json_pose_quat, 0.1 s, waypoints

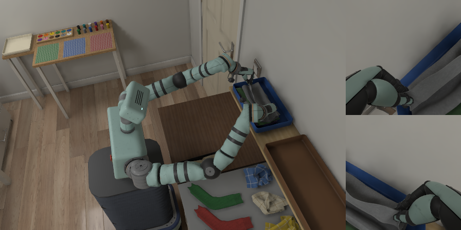R 709 -127 1225, 21 39 -89, 97 0 23, 0, tips 12 35 105, 19 40 105, 3 38 106. L 709 77 1224, 23 -8 -97, -97 1 -23, 0, tips 13 -37 105, 18 -44 106, 4 -37 104. Base. Camera 181 -884 2262, 8 64 -76, 97 -22 -9
{"right": {"position": [0.709, -0.127, 1.225], "rotation": [0.060, -0.672, -0.704, -0.223], "gripper": 0.000, "thumb": [0.012, 0.035, 0.105], "index": [0.019, 0.040, 0.105], "middle": [0.003, 0.038, 0.106]}, "left": {"position": [0.709, 0.077, 1.224], "rotation": [0.054, -0.696, 0.707, -0.112], "gripper": 0.000, "thumb": [0.013, -0.037, 0.105], "index": [0.018, -0.044, 0.106], "middle": [0.004, -0.037, 0.104]}, "base": [0.000, 0.000, 0.000]}

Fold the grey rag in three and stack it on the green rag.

{"right": {"position": [0.695, -0.127, 1.212], "rotation": [0.095, -0.683, -0.700, -0.188], "thumb": [0.015, 0.058, 0.094], "index": [0.015, 0.025, 0.097], "middle": [0.004, 0.031, 0.101]}, "left": {"position": [0.695, 0.076, 1.210], "rotation": [0.019, -0.703, 0.707, -0.076], "thumb": [0.015, -0.061, 0.095], "index": [0.016, -0.025, 0.097], "middle": [0.004, -0.033, 0.101]}}
